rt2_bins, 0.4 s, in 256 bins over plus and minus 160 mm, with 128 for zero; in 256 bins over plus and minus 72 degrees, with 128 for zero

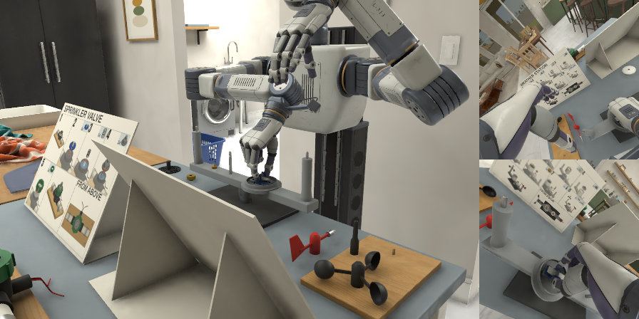R 482 174 100, 2 0 -100, 100 0 2, 7, tips 15 32 124, 15 62 125, 6 45 63, -10 43 56, -22 42 51. L 502 291 347, 0 0 -100, -100 0 0, 96, tips 15 12 123, 21 -106 124, 4 -106 125, -13 -107 122, -28 -104 102. Camera 1124 820 417, -63 -72 -29, -74 67 -3

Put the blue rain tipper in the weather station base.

0 128 127 142 128 128 128 204 127 115 129 127 141 129 128 127 130 128 126 129 128 127 130 128 128 128 128 128 128 0 128 128 128 128 128 128 128 128 128 128 128 128 128 128 128
